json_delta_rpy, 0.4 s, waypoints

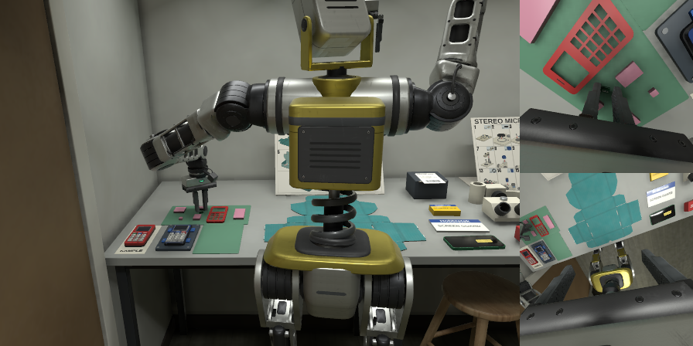R 338 -47 554, 0 0 -100, 0 -100 0, 110. L 431 458 24, 0 0 -100, -64 77 0, 20. Base. Camera -869 4 589, 94 17 -31, 17 -98 -3

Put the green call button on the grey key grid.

{"right": {"position": {"x": 0.1, "y": -0.2, "z": 0.0}}, "left": {"position": {"x": 0.2, "y": 0.4, "z": -7.0}, "rotation": {"roll": 0.1, "pitch": 0.0, "yaw": 0.7}}}
